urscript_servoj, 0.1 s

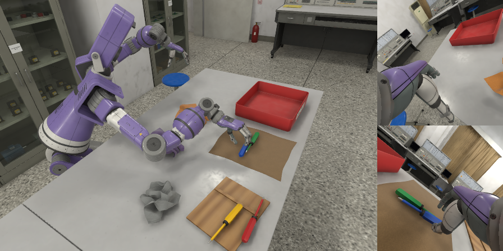R joints 82 54 -34 95 7 -88 65, 631 -477 849, 22 -36 -91, 59 -69 42, 43, tips 15 18 124, 21 76 125, 4 76 125, -12 76 121. L joints 135 44 -68 110 71 -98 61, 551 139 1002, 0 0 -100, -100 0 0, 96, tips 15 12 123, 21 -106 124, 4 -106 125, -12 -107 122. Torso joints 261. Base. Camera 143 -1179 1543, 27 77 -59, 93 -35 -4
servoj([1.4252, 0.9484, -0.5989, 1.6610, 0.1153, -1.5327, 1.1408]) # right
rq_move(140) # right
set_thumb([0.015, 0.018, 0.124]) # right
set_index([0.021, 0.076, 0.125]) # right
set_middle([0.004, 0.076, 0.125]) # right
set_ring([-0.012, 0.076, 0.121]) # right
servoj([2.3507, 0.7695, -1.1844, 1.9201, 1.2449, -1.7086, 1.0584]) # left
rq_move(0) # left
set_thumb([0.015, 0.012, 0.123]) # left
set_index([0.021, -0.106, 0.124]) # left
set_middle([0.004, -0.106, 0.125]) # left
set_ring([-0.012, -0.107, 0.122]) # left
set_torso([0.261])
set_base([0.000, 0.000, 0.0000])

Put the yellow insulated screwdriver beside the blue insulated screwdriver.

servoj([1.4349, 0.9740, -0.5720, 1.6935, 0.1569, -1.5706, 1.1137]) # right
rq_move(139) # right
set_thumb([0.015, 0.017, 0.124]) # right
set_ring([-0.012, 0.077, 0.121]) # right
set_base([0.000, 0.000, 0.0004])
